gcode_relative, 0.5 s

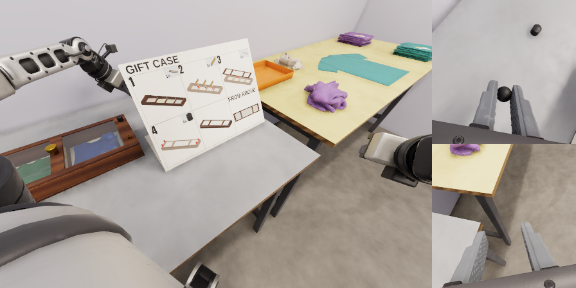R 499 -144 141, 75 0 -66, 0 -100 0, 42. L 472 623 92, 53 -2 -85, -5 -100 0, 17. Base. Head 30 45. Camera 110 41 418, 61 35 -71, 50 -87 0

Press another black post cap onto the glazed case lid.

T2 G91 G1 X-69.1 Y-18.0 Z23.5 A-0.2 B-0.1 C-5.6 S8.9
